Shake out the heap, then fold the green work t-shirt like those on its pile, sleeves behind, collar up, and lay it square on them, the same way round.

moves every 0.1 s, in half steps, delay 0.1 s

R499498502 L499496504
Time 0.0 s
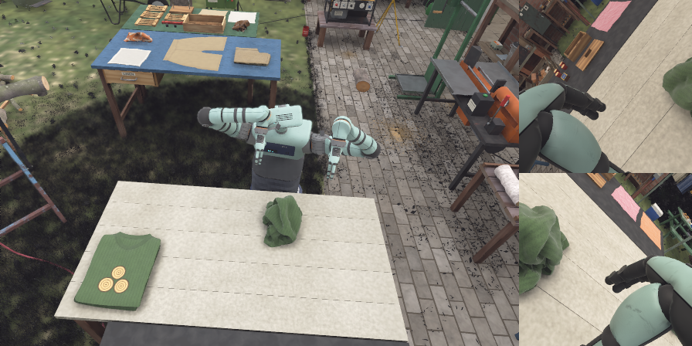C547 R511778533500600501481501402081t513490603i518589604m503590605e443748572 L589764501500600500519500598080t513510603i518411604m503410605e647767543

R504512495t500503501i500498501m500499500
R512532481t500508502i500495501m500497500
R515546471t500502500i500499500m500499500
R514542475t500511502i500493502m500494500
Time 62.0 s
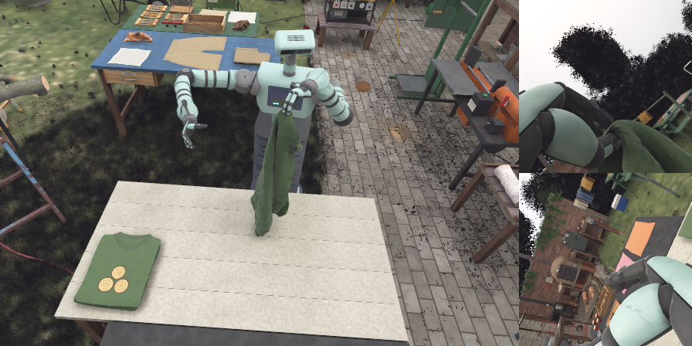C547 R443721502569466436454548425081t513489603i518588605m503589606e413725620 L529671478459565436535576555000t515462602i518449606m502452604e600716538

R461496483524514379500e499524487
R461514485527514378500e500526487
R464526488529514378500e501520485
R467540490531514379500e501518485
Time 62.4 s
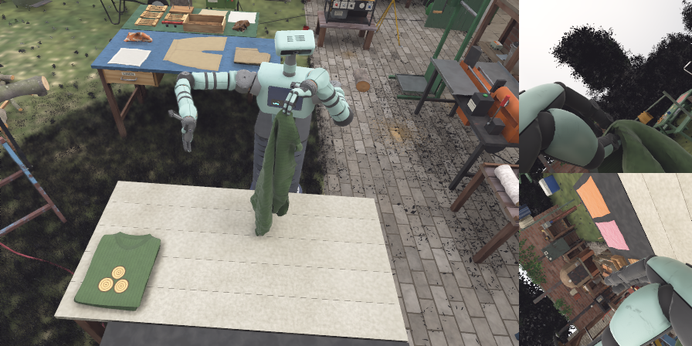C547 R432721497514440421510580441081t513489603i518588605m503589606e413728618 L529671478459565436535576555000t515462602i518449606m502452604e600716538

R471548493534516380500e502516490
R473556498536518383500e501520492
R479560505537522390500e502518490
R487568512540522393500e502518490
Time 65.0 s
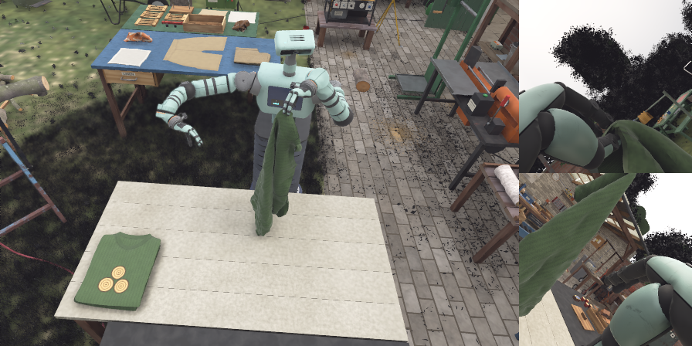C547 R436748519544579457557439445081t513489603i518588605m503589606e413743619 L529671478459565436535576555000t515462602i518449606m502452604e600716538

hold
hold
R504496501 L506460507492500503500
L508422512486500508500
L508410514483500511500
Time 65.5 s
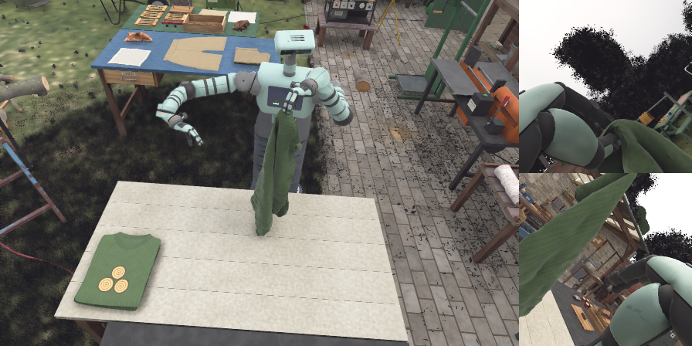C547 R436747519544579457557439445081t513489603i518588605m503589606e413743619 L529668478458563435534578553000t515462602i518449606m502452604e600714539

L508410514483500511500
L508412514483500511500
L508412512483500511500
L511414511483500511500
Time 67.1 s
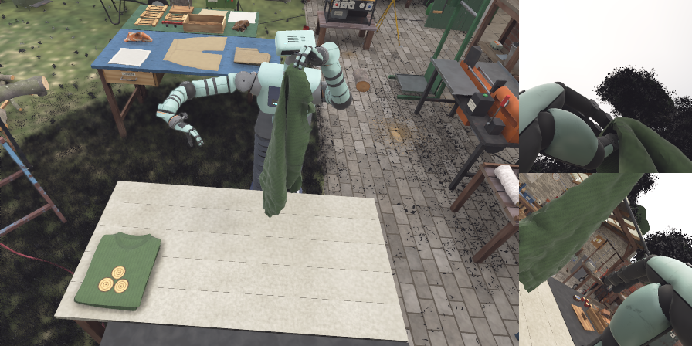C547 R437747519544579457557439445081t513489603i518588605m503589606e413742619 L532626481449534421519594528000t515462601i518449606m502451604e592694547

R508498497 L526560493
L542626484
L537618488
L518556503
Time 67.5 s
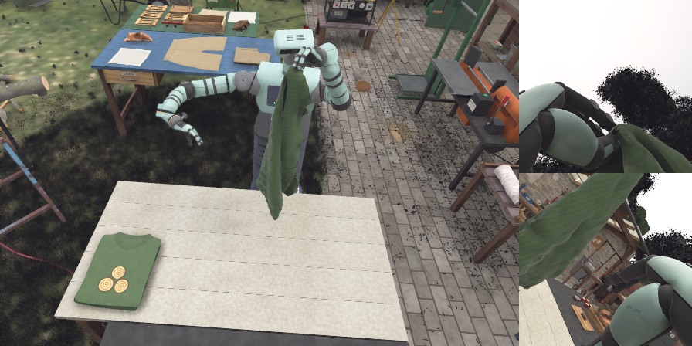C547 R436747519544579457557439445081t513489603i518588605m503589606e413743618 L535636481449534421519594528000t515462601i518449606m502451604e598705542

L492472514
L471396519
L464364516
L479408511
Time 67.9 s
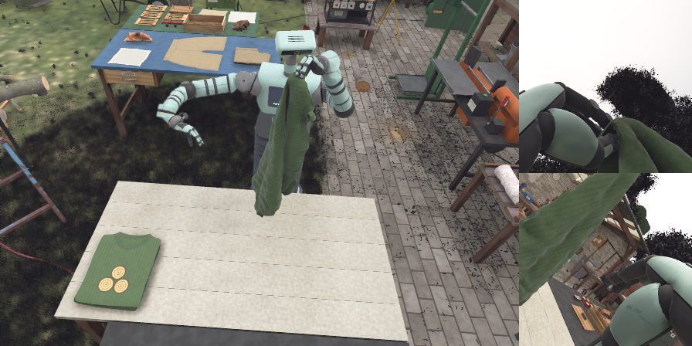C547 R437747519544579457557439445081t513489603i518588605m503589606e413743619 L535634481449534421519594528000t515462601i518449606m502451604e597702543

L500478504
L527558491
L544622487e574622434
L537616493
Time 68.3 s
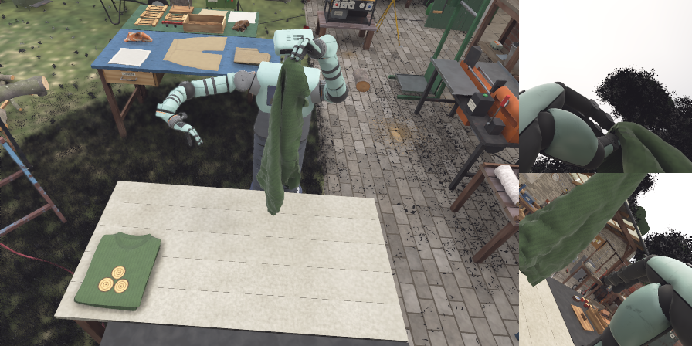C547 R436747520544579457557438446081t513489603i518588605m503589606e413743618 L532628482449534421519594528000t515462601i518449606m502451604e594696546

L516556502
L491474514
L472396517
L466362517
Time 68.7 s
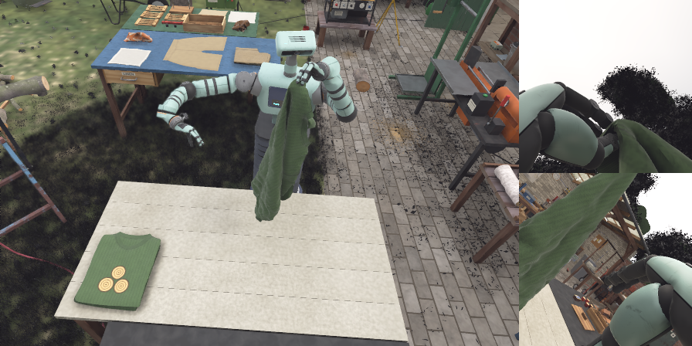C547 R437747518544579458557439445081t513489603i518588605m503589606e413743619 L537641480449534421518594528000t515462601i518449606m502451604e601708540

L481408512
L498466506
hold
L512498496
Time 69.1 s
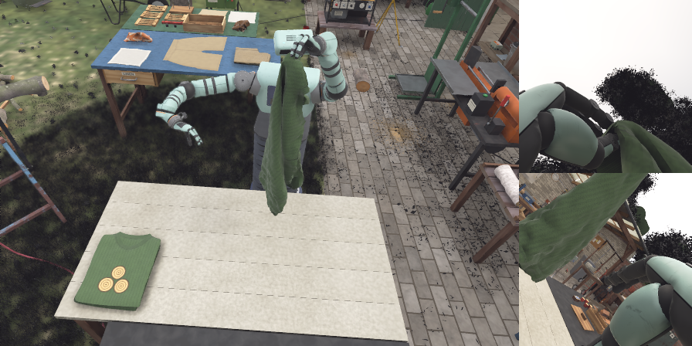C547 R436747520544579457557438446081t513489603i518588605m503589606e413743619 L530622483449534421519594528000t515462601i518449606m502451604e590690550

hold
hold
hold
hold
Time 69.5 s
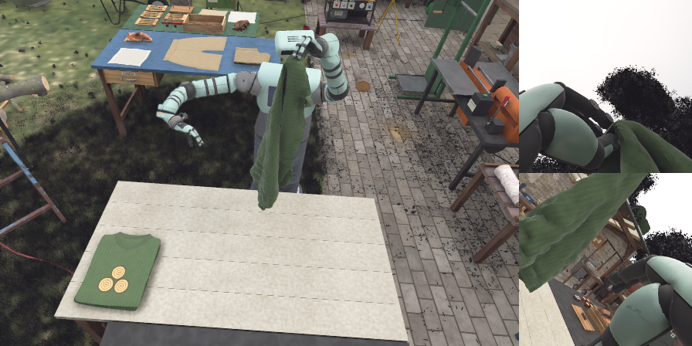C547 R437747519544579458557439445081t513489603i518588605m503589606e413743619 L532623481449534421519594528000t515462601i518449606m502451604e590690550

L506496507
L509498505
hold
hold
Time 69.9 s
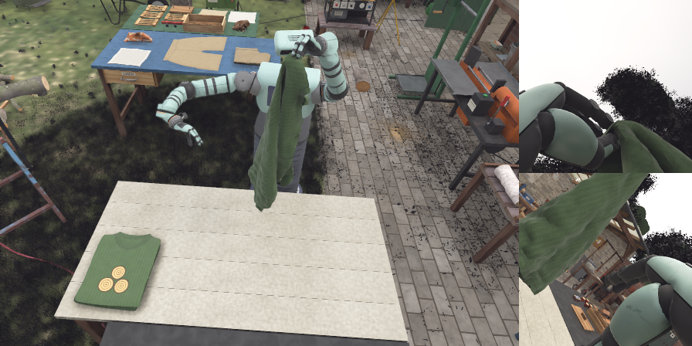C547 R436747519544579457557439445081t513489603i518588605m503589606e413743619 L531622483449534421519594528000t515462601i518449606m502451604e591690550

hold
hold
hold
hold
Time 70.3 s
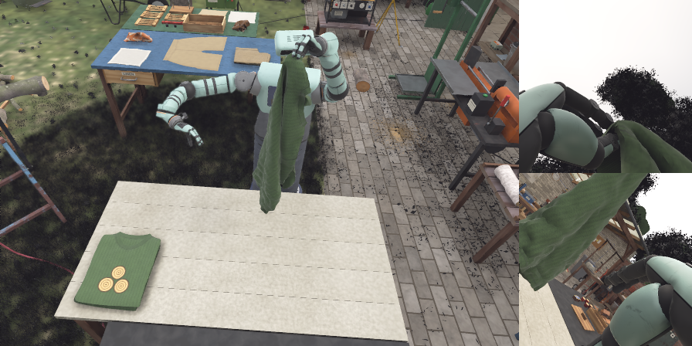C547 R437747519544579457557439445081t513489603i518588605m503589606e413743619 L532623483449534421519594528000t515462601i518449606m502451604e591690550

hold
hold
hold
hold
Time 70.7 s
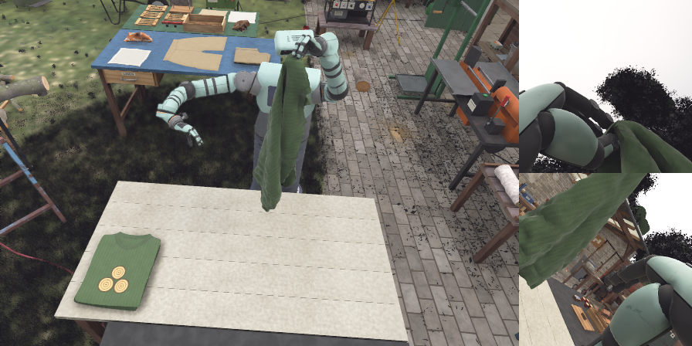C547 R437747519544579457557439445081t513489603i518588605m503589606e413743619 L532623483449534421519594528000t515462601i518449606m502451604e591690550

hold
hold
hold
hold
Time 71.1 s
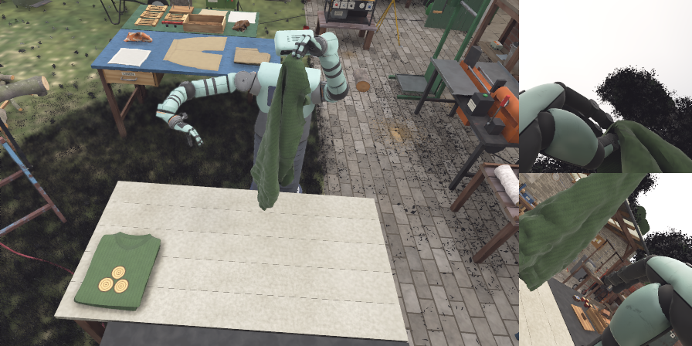C547 R436747519544579457557439445081t513489603i518588605m503589606e413743619 L531622483449534421519594528000t515462601i518449606m502451604e591690550

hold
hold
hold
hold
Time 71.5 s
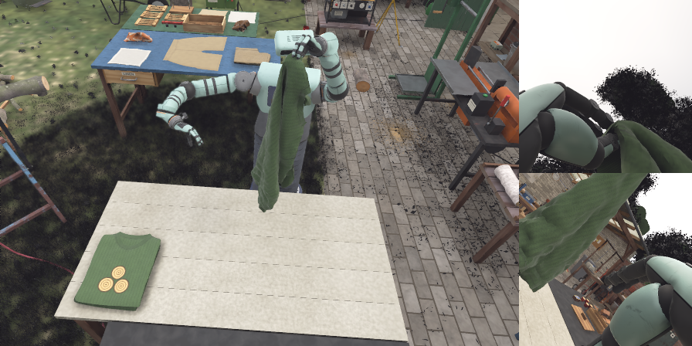C547 R437747519544579457557439445081t513489603i518588605m503589606e413743619 L532623483449534421519594528000t515462601i518449606m502451604e591690550

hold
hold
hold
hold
